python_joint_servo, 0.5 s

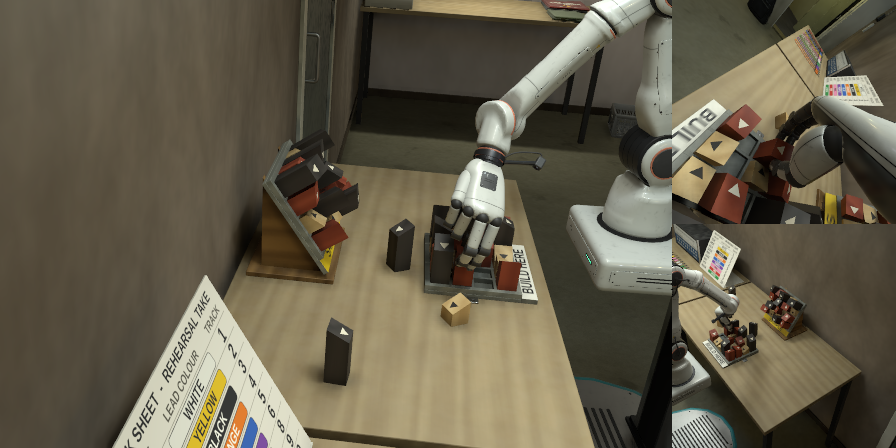R joints -9 4 135 53 43 -146, 470 184 86, 26 -2 -97, 5 100 -1, 34, tips 22 38 176, 33 94 177, 9 93 178, -14 60 79, -31 59 72. Torso joints 508. Base. Camera 724 1580 814, 1 -90 -44, -100 -4 6
arm.servo_j([-0.151, 0.063, 2.361, 0.917, 0.754, -2.554])
arm.gripper.move(0.034)
arm.move_thumb(0.022, 0.038, 0.176)
arm.move_index(0.033, 0.094, 0.177)
arm.move_middle(0.009, 0.093, 0.178)
arm.move_ring(-0.014, 0.060, 0.079)
arm.move_little(-0.031, 0.059, 0.072)
torso.move(0.508)
base.move(0.000, 0.000, 0.000)

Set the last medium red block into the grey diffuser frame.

arm.servo_j([-0.151, 0.080, 2.366, 0.949, 0.743, -2.586])
arm.gripper.move(0.019)
arm.move_thumb(0.025, 0.074, 0.164)
arm.move_index(0.031, 0.077, 0.172)
arm.move_middle(0.008, 0.075, 0.171)
arm.move_ring(-0.014, 0.061, 0.079)
arm.move_little(-0.030, 0.059, 0.072)
